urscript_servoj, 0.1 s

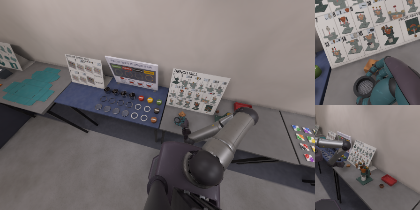R joints 36 96 20 122 150 76 -159, 415 93 847, 39 67 -64, 87 -50 0, 33, tips 15 14 124, 15 78 125, 6 45 63, -10 42 56, -22 42 51. Torso joints 846. Base. Camera 8 171 1717, 50 14 -85, 26 -97 0
servoj([0.6214, 1.6690, 0.3508, 2.1274, 2.6262, 1.3235, -2.7732])
rq_move(168)
set_thumb([0.015, 0.014, 0.124])
set_index([0.015, 0.078, 0.125])
set_middle([0.006, 0.045, 0.063])
set_ring([-0.010, 0.042, 0.056])
set_little([-0.022, 0.042, 0.051])
set_torso([0.846])
set_base([0.000, 0.000, 0.0000])

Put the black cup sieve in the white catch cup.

servoj([0.7363, 1.6077, 0.3079, 2.1259, 2.6019, 1.3104, -2.6834])
rq_move(209)
set_thumb([0.016, 0.023, 0.124])
set_index([0.016, 0.070, 0.125])
set_little([-0.021, 0.041, 0.051])
set_base([0.000, 0.000, 0.0001])
